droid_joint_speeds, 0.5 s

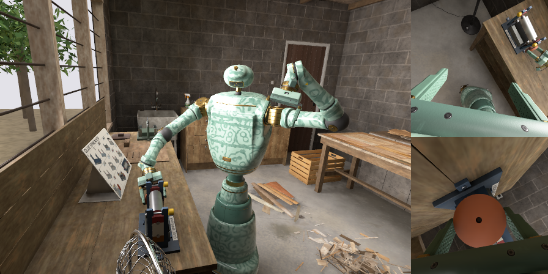R joints 60 27 -68 59 125 -32 -40, 657 -92 72, 51 74 -44, -71 65 26, 83. L joints 102 71 -47 120 -132 143 1, 375 327 444, 40 -13 -91, 5 -99 16, 110. Torso joints 370. Base. Camera 1304 571 616, -81 -51 -27, -54 84 4

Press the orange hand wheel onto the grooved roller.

[0.01, -0.03, 0.01, -0.03, 0.00, -0.01, -0.01, 0.34, 0.00, 0.00, 0.00, 0.00, 0.00, 0.00, 0.00, 0.00, 0.000, 0.000, 0.000, 0.002]
